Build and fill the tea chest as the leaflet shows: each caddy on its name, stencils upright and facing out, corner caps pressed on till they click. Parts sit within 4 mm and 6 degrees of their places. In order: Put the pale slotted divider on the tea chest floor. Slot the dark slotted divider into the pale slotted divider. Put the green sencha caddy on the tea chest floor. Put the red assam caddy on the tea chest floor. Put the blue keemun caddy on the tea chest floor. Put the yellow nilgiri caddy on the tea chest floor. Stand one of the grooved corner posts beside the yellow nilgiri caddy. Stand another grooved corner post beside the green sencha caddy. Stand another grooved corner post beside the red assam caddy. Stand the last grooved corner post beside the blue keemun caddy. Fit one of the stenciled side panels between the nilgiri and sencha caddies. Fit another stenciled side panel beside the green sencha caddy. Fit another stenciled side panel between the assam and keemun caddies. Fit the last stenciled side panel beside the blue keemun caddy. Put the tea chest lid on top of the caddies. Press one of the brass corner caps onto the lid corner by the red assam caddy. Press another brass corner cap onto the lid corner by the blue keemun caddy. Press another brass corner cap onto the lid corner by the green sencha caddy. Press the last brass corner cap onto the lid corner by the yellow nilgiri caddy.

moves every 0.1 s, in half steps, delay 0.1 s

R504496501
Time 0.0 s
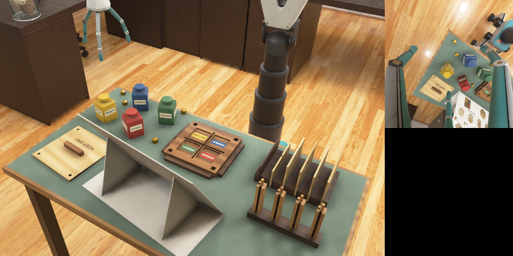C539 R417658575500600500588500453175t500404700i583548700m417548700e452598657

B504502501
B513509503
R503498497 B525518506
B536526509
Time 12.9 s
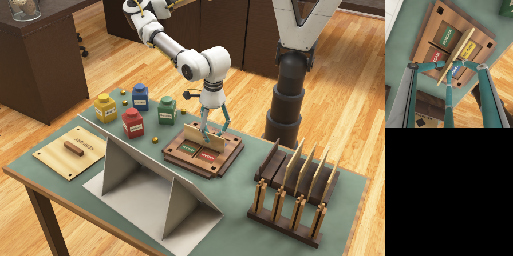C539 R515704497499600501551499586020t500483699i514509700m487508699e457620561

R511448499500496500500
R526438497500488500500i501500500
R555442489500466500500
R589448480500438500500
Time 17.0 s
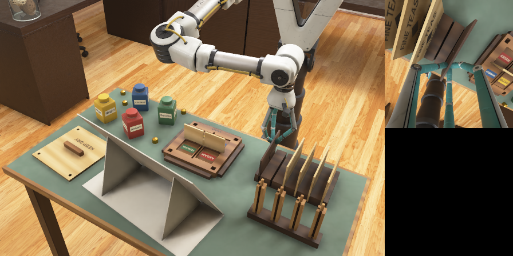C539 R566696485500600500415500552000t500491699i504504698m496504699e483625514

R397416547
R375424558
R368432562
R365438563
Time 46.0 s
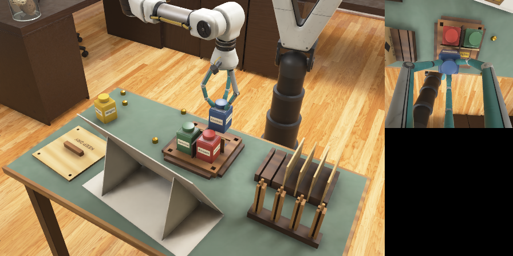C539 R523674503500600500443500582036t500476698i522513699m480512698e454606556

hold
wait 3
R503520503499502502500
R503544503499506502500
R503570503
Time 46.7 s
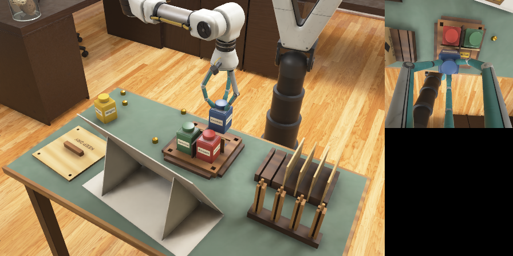C539 R523676503500600500443500582036t500476698i522513699m480512698e454606556

R501580502
R502572501
R502556501
R502538501
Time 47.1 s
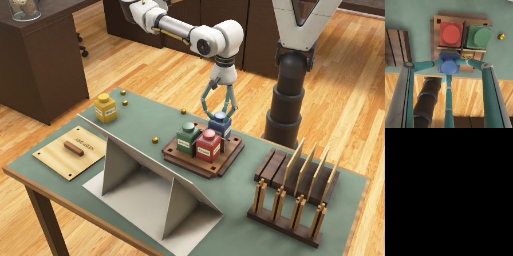C539 R523688503499600500445500583036t500476698i522513699m480512698e455611558

R503526503
R504514501i482489494m516489495
hold
hold
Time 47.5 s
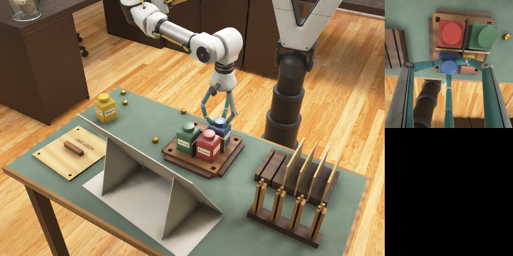C539 R523693503499600500445500583036t500476698i522513699m479512698e455614558

hold
R502500501t500506498i491494497m508495497
Rt500499500i500499500m501500500
Ri501500500m499500500
Rt500499500i501501500m499501500
Rt500498500i502501500m498501500
hold
R504488501t500495500i505503500m495503500
R504466501t500492501i506503501m493504501
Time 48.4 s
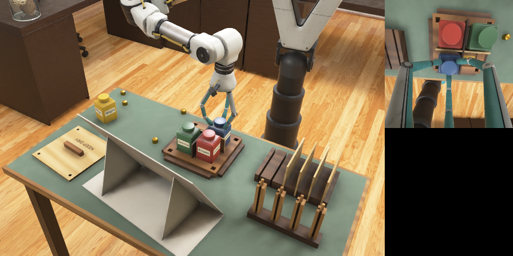C539 R523693503499600500445500583043t500472698i525514699m476514699e455614558

R494448505i505503501
R480438511t500496501m496502501
R452444523m498501500
R414454538t500499500i501501500
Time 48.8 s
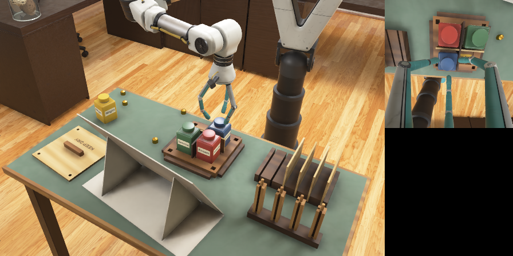C539 R521686504499600499445500583058t500465700i530518700m469518700e454611560

R384468550
R367482557
R360490559
R358496559
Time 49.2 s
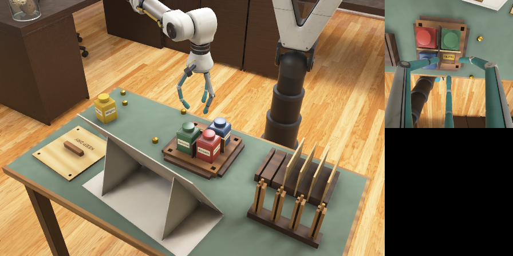C539 R502681511499600500445500583060t500464700i531518700m469518699e452602580

R358496559
R357498561
R357498561
R357498561
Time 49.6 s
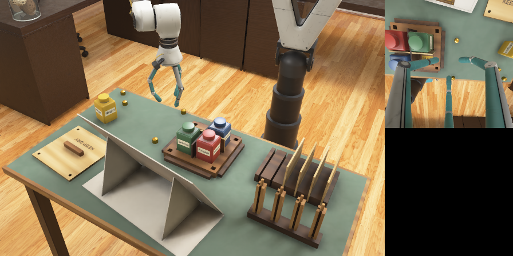C539 R478681521500600500445500583060t500464700i531518700m469518699e455594603

R357498561
R357498561500500500500e525478559
R356498560
R358500559
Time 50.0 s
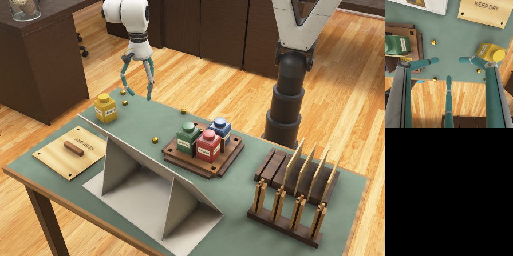C539 R453681531500600500445500583060t500464700i531518700m469518699e460587616

R358502559
R358506559
R369516556
R391528547
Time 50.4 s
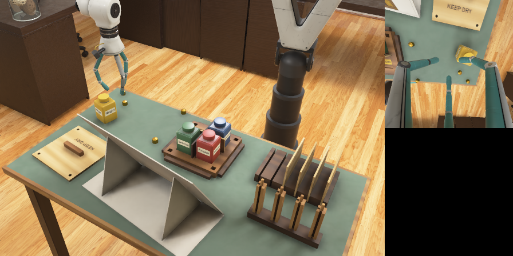C539 R429682541501600500445501583060t500464700i531518700m469518699e462586621

R421538535
R457544521
R482536511
R497520503
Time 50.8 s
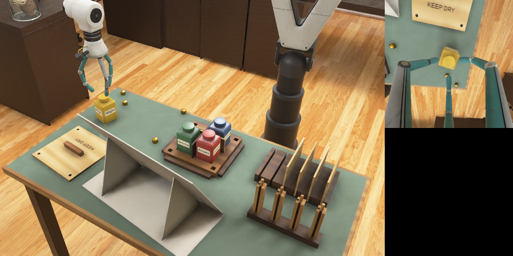C539 R415689546501600500445500583060t500464700i531518700m469518699e461587619

hold
hold
hold
R509512498
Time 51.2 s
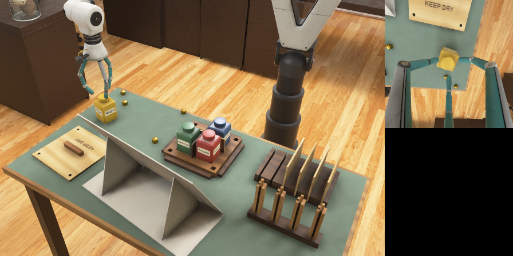C539 R415691547500600500445500583060t500464700i531518700m469518699e460587618

R514526496t500503500i497498500m502499500
R514538496t500508500i493495500m507496500
R507536498t500512500i489494500m510494500
R504524501t500511500i490494500m510494500
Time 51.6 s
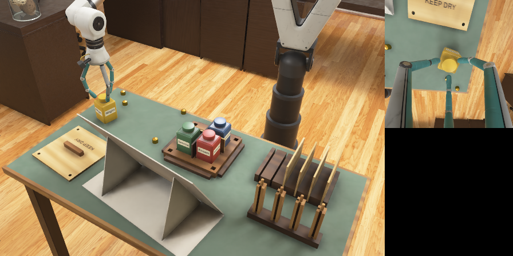C539 R416695546500600500445500583049t500470700i526515700m473516699e460588617

Rt500503499i496498499m503498499
Rt500505497i491495496m507496497
Rt500511496i484490494m514492495
Rt500514496i480488493m518490494
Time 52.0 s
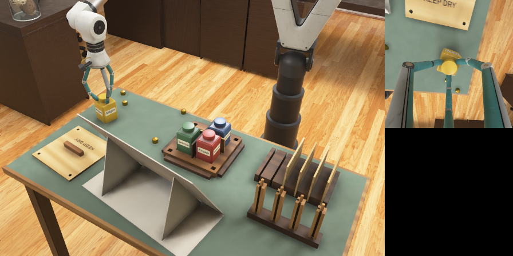C539 R416698546500600500445500583037t500475698i522513699m478512698e460588616

Ri481489494
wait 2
R509476498
R518454495
R549430483500498500500
R583418472500496500500
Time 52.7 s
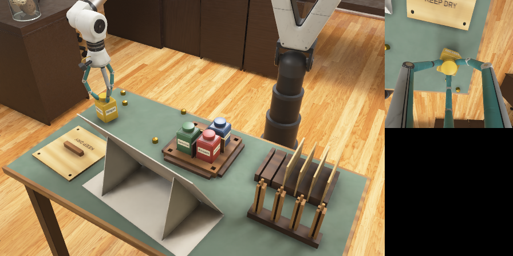C539 R417695546500600500445500583036t500476698i522513699m479512698e460588617

R616418459500492500500e510492522
R635424452500490500500
R644434448500488500500
R649442447501486498500
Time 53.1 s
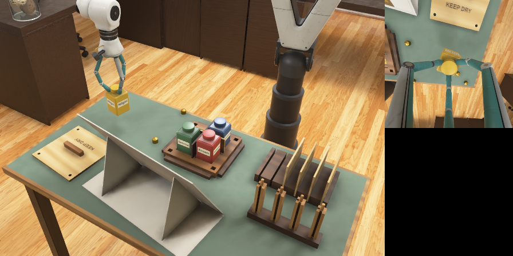C539 R433683540499600499442500581036t500476698i521513699m479512698e462585621

R651444446501486498500
R651444446501484498500
R651444446501484498500
R650446448501484498500i482488494
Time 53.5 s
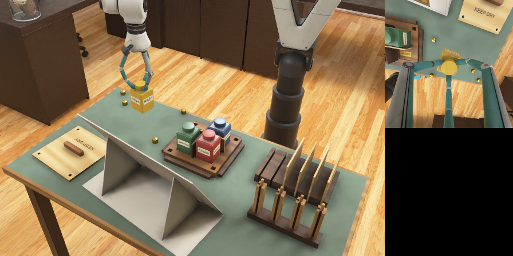C539 R458674531499600499435500576036t500476698i521513699m479512698e461586619

R653452446501486498500
R653458446501486498500
R651472446501486498500
R644486448500488500500e472534375
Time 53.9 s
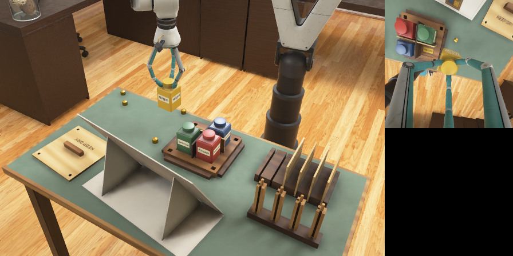C539 R483666522500600500429500570036t500476698i522512699m479512698e455591605

R622512458500492500500
R592536470
R554550485501498498500
R528552496501498498500
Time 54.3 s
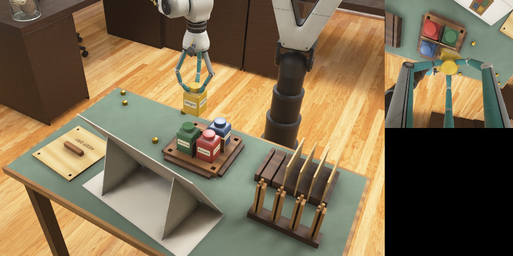C539 R504667514499600500425500566036t500476698i522512699m479512698e451597584

R511536499
hold
hold
hold
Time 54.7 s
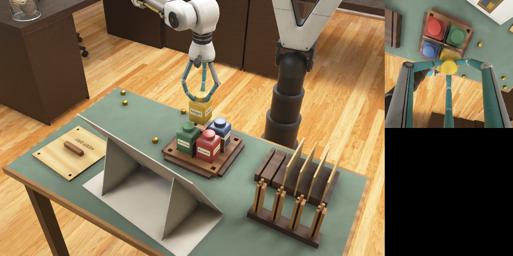C539 R507674513500600500425500566036t500476698i522512699m479512698e451600581

hold
R502520501499502502500
R502544501499504502500
R502572501
R502582501
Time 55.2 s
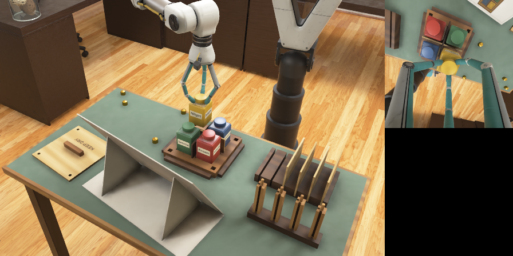C539 R507677513500600500425500566036t500476698i522512699m479512698e451601581

R504572501
R504554501
R504536501
R504526501
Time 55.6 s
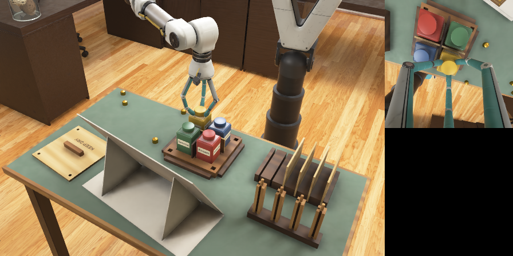C539 R506690513499600500426500567036t500476698i522512699m479512698e452605581

R502516501
hold
hold
R502496501
